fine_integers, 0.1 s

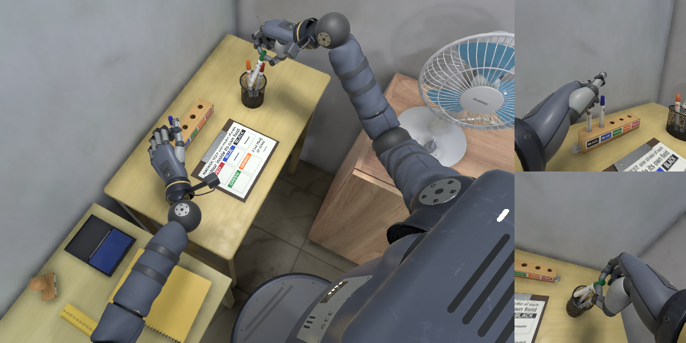R 616 -380 222, 27 16 -95, 96 -4 27, 2, tips 19 34 107, 18 57 109, 7 44 67, -10 40 59, -21 40 54. L 619 -90 128, 47 -70 -54, -83 -13 -54, 0, tips 64 -96 79, 23 -69 99, 5 -72 105, -13 -67 100, -30 -59 85. Base. Camera 192 112 869, 28 -34 -90, -72 -70 4
61622,-37985,22164,21545,21251,4794,173,1902,3356,10674,1829,5702,10859,662,4355,6679,-985,3992,5942,-2117,3955,5402,61901,-9038,12815,17669,-19774,14279,0,6447,-9596,7932,2283,-6935,9902,498,-7161,10463,-1286,-6655,9977,-3020,-5927,8540,0,0,0

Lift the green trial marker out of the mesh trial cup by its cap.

61371,-35438,22569,22412,21927,6498,23,1832,4564,9949,2137,4417,10021,661,4353,6476,-991,4049,5769,-2112,4052,5235,61905,-9033,12821,17667,-19775,14278,0,6507,-9582,7986,2284,-6924,9895,498,-7149,10455,-1212,-6699,9985,-3023,-5891,8565,2,0,-1
